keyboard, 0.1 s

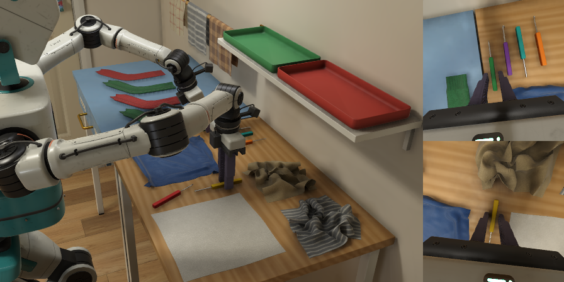R 43 758 1096, 0 100 0, 39 0 -92, 27. L -15 756 1419, 35 93 14, 38 0 -93, 27. Base. Camera 1554, 0 50 87, 100 0 0

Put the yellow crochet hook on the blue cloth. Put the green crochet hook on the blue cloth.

R> x20 L> x20
